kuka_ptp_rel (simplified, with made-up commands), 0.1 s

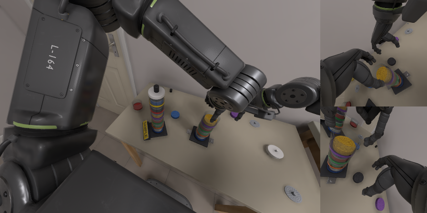R joints 119 45 -122 109 110 -37 -6, 503 -100 132, 0 0 -100, 50 87 0, 66, tips 12 0 104, 20 79 105, 5 79 105, -9 34 56, -18 33 50. L joints 135 11 -115 119 85 -66 109, 424 -35 183, 0 0 -100, -100 -1 0, 56, tips 13 -4 105, 20 -72 105, 5 -73 106, -8 -34 51, -18 -34 46. Torso joints 622. Base. Camera 124 34 489, 59 29 -75, 44 -90 0

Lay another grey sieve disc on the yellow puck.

R: PTP_REL {A1 -0.14, A2 0.21, A3 0.12, A4 -0.21, A5 0.20, A6 -0.20, A7 -0.48}
R: GRIP(66.6)
L: PTP_REL {A1 0.10, A2 1.23, A3 -0.42, A4 0.34, A5 -0.74, A6 0.47, A7 -1.61}
L: GRIP(37.7)
L: SET_thumb({thumb_x 0.1, thumb_y -5.5, thumb_z 0.0})
L: SET_index({index_x 0.0, index_y 4.7, index_z 0.0})
L: SET_middle({middle_x 0.0, middle_y 4.6, middle_z 0.0})
